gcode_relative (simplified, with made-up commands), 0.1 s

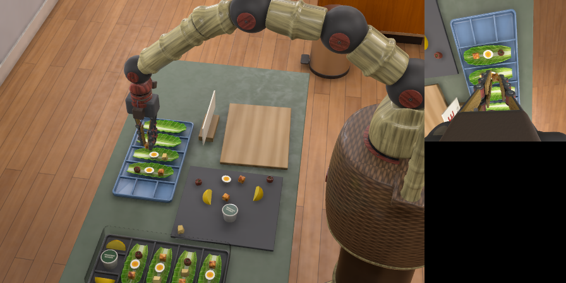R 775 50 954, -2 0 -100, 99 11 -2, 18. Base. Camera 47 1314 2316, 27 -67 -69, -93 -37 -1

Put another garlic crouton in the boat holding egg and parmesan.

G91 G1 X6.0 Y-3.0 Z-2.1 A-0.1 B0.0 C1.1 S16.0
